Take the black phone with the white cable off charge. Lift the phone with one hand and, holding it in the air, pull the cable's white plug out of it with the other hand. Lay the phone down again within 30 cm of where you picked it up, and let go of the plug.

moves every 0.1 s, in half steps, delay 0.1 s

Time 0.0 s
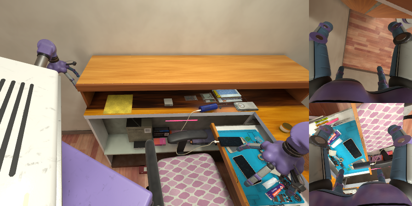C544 R627657310500600500445500584195t500390679i609500679m500609679r391500679 L340660460500600500590500457195t500610679i610500679m500390679r390500679

hold
Ri503500499r497500499
Ri513500494r487500494
Ri523500489r477500489
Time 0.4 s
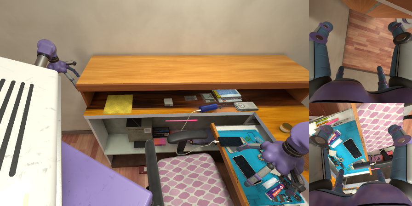C544 R627657310500600500445500584195t500390679i614500677m500609679r386500677 L340660460500600500590500457195t500610679i610500679m500390679r390500679

Ri526500486r474500486
Ri521500486r479500486
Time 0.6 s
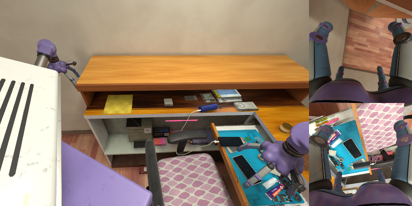C544 R627657310500600500445500584195t500390679i627500671m500609679r373500671 L340660460500600500590500457195t500610679i610500679m500390679r390500679

Ri513500489r487500489
Ri505500496r495500496
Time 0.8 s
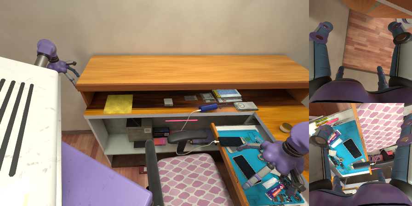C544 R627657310500600500445500584195t500390679i639500663m500609679r361500663 L340660460500600500590500457195t500610679i610500679m500390679r390500679

Ri507500494r493500494
hold
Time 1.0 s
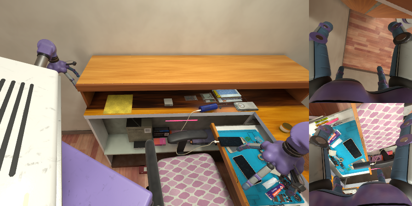C544 R627657310500600500445500584195t500390679i640500663m500609679r360500663 L340660460500600500590500457195t500610679i610500679m500390679r390500679

Li503500499r497500499
Li513500495r487500495
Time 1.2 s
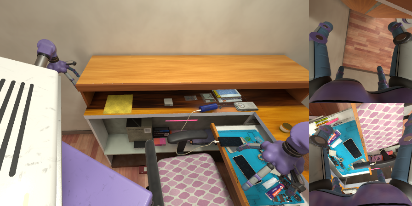C544 R627657310500600500445500584195t500390679i646500658m500609679r354500658 L340660460500600500590500457195t500610679i610500679m500390679r390500679

Li523500489r477500489
Li529500483r471500483
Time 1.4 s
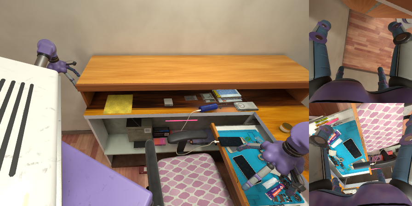C544 R627657310500600500445500584195t500390679i646500658m500609679r354500658 L340660460500600500590500457195t500610679i623500674m500390679r377500674

Li522500484r478500484
Li512500491r488500491
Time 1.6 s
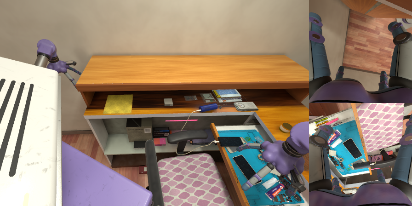C544 R627657310500600500445500584195t500390679i646500658m500609679r354500658 L340660460500600500590500457195t500610679i638500665m500390679r362500665

Li505500496r495500496
Li505500496r495500496
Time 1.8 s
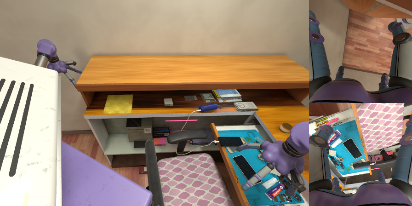C544 R627657310500600500445500584195t500390679i646500658m500609679r354500658 L340660460500600500590500457195t500610679i642500661m500390679r358500661

Rt500501500m500499500
R500504503503500500500t500512500m500488500 L500488497502500497500
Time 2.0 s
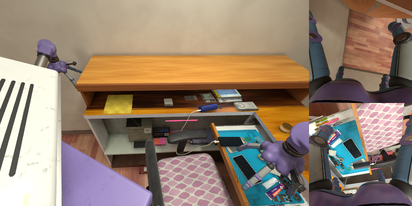C544 R627657310500600500445500584195t500391679i646500658m500609679r354500658 L340660460500600500590500457195t500610679i645500658m500390679r355500658

R503508507504500501500t500512500 L500468493503502492500
R503514510507500500500t500510499m500489499 L502440484505504486500
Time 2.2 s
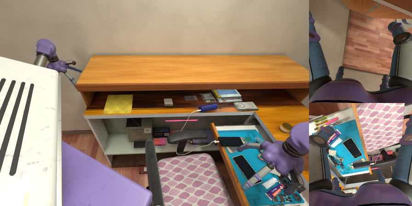C544 R627658310500600501445499584184t500398679i646500658m500602680r354500658 L340658460501600501590499457195t500610679i646500658m500390679r354500658

R507518515510500500500t500506500m500490500 L503418478505506482500
R506524519514498500500t500505500m500489500 L508404471508508479500
